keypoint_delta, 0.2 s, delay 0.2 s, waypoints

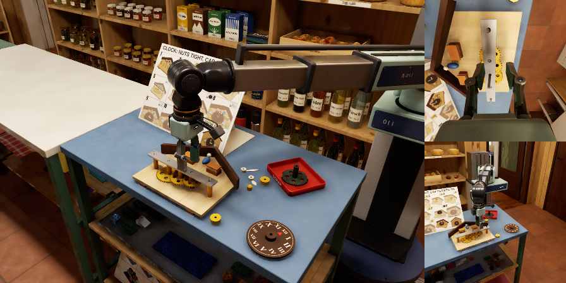R -60 505 717, 0 100 0, -57 0 -82, 40. Base. Camera 621, 0 53 85, 100 0 0

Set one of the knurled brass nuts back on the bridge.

R555511421499501501502501499 B500501500
